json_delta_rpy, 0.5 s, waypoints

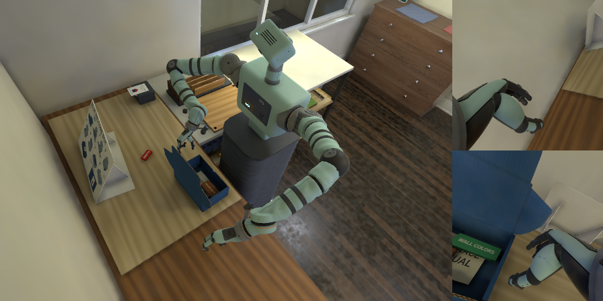R 378 -128 942, 6 34 -94, 99 -17 0, 39, tips 13 4 105, 13 74 105, 5 37 63. L 584 398 1146, 28 -7 -96, -89 34 -29, 40, tips 13 -13 105, 18 -66 105, 4 -65 105. Base. Camera 791 614 2050, -42 -45 -79, -80 59 9

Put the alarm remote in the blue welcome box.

{"right": {"position": {"x": 61.2, "y": -122.3, "z": -23.1}, "rotation": {"roll": -0.3, "pitch": 0.0, "yaw": -23.8}, "thumb": {"thumb_x": 0.1, "thumb_y": 0.2, "thumb_z": -0.4}, "index": {"index_x": 0.0, "index_y": -0.1, "index_z": 0.0}, "middle": {"middle_x": 0.0, "middle_y": 0.0, "middle_z": 0.3}}, "left": {"position": {"x": -0.2, "y": -0.9, "z": 0.6}, "rotation": {"roll": 0.1, "pitch": 0.0, "yaw": 0.0}, "thumb": {"thumb_x": 0.1, "thumb_y": 0.1, "thumb_z": 0.0}, "index": {"index_x": -0.1, "index_y": 0.5, "index_z": 0.0}, "middle": {"middle_x": 0.0, "middle_y": -0.4, "middle_z": 0.3}}, "base": {"forward": 0.1, "left": 0.0, "turn_left": 0.0}}
